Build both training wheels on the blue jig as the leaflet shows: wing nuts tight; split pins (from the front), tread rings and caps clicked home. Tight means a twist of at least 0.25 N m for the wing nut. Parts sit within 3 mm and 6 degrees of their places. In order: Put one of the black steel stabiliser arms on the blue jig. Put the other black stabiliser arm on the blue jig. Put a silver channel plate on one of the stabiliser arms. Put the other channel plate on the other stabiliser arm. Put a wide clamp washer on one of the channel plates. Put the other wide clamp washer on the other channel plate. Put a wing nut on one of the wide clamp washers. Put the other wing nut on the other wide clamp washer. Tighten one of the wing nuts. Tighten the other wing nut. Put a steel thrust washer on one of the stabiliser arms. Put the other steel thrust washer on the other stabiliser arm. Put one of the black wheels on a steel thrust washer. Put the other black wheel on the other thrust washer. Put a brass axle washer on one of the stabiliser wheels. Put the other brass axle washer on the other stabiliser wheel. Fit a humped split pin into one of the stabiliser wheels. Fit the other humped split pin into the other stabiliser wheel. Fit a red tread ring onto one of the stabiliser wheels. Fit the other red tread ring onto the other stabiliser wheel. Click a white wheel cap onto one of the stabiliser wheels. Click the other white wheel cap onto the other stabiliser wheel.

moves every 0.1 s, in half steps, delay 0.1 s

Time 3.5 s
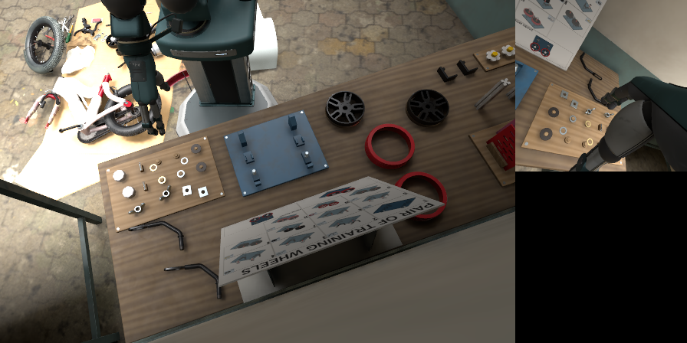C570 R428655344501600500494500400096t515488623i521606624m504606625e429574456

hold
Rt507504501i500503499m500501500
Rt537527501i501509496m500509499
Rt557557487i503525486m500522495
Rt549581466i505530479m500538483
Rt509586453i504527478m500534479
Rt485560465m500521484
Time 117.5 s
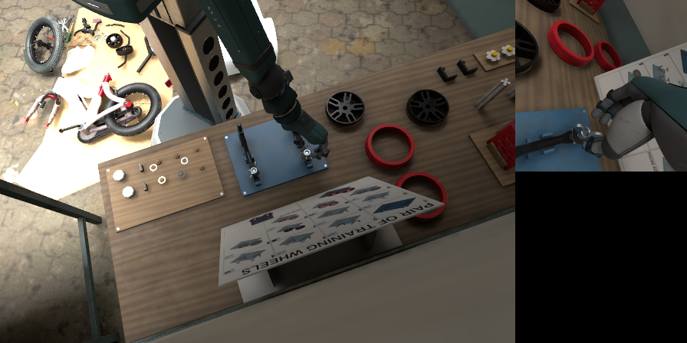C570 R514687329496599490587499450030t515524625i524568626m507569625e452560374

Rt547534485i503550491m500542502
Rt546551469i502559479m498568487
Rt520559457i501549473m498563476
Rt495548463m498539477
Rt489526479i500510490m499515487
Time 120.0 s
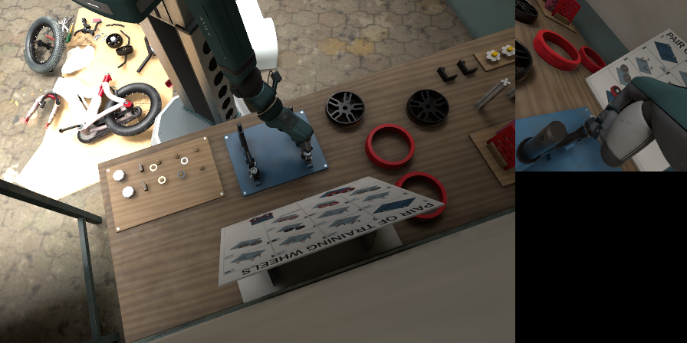C570 R511691333518597486576478440000t521544581i517548625m506544574e453564373

R520500502500498500500
R538500501500496500500
R544500488i500501500
R536500470
R512500456500504500500i500502501
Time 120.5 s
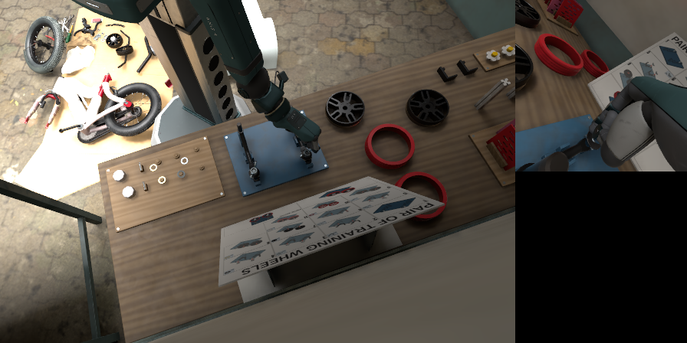C570 R516691332518597487578478441000t521544581i518544623m506544574e454566374

R486500455500508500500i499504502
R465500468500508500500
R454500487500506500500i499505502
R455500513i499504501
R466502531
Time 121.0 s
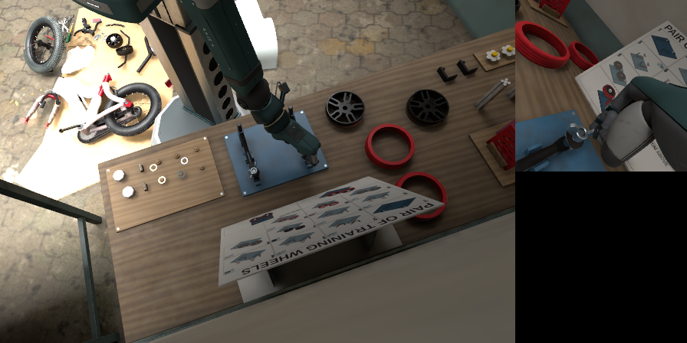C570 R513691324517598486574478437000t521544581i517548625m506544574e452567371

R487502543500496500500
R509502544500492500500
R532502532500492500500
R548502516500492500500
R548500493
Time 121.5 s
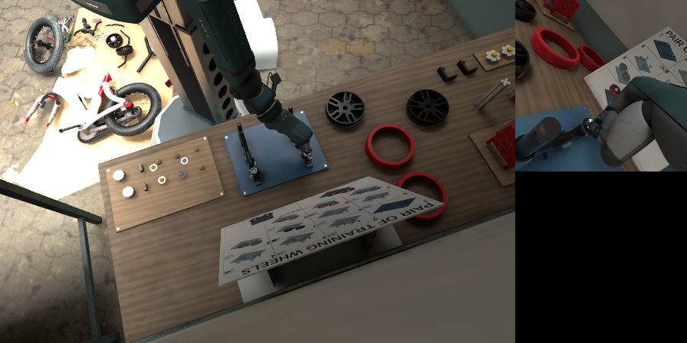C570 R511692332518597486576478440000t521544581i517547624m506544574e453565373

R538498471500500500500i499504501
R513498457500504500500i499504501
R489500455500508500500
R468500468498508499500
R455500486498508499500i499505502
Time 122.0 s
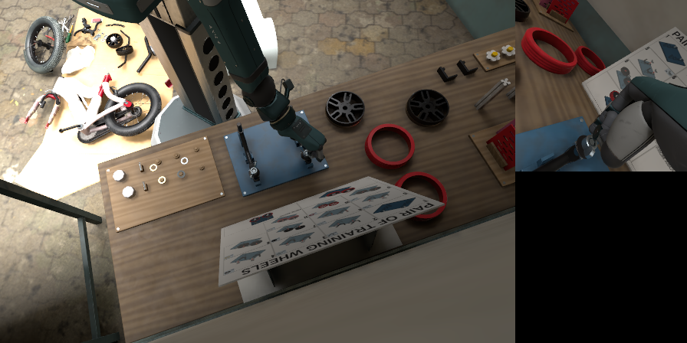C570 R517692326517598486576478439000t521544581i518545623m506544574e453568372

R455500511500504500500i499505502
R465500533500500500500i499505501
R488500544500494500500i500501500
R511500545500492500500i500499500
R534500533500492500500i500497499
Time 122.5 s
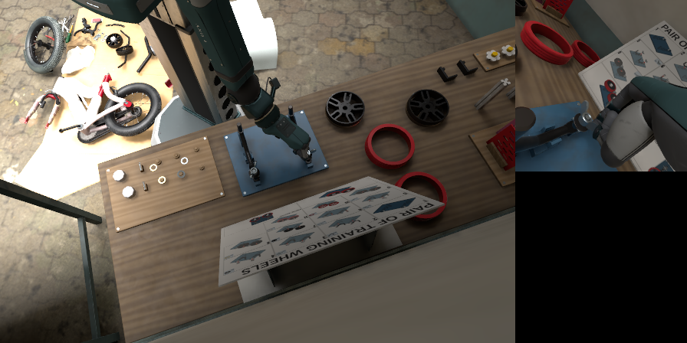C570 R509692329518597486575477438000t521544581i516555626m506544574e452565371

R557500526500492500500i501496499
R564502504
R546502476i499504502
R514500455500504500500
R486498453500508500500i500501500
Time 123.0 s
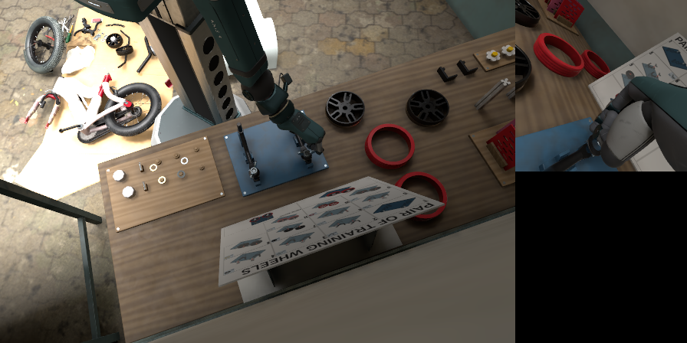C570 R519692330518597486578478441000t521544581i517548624m506544574e454568374

R467498469500508500500
R456500488500508500500
R455500513i499503501
R463500532500500500500i499502501
R487502543500494500500i499502500
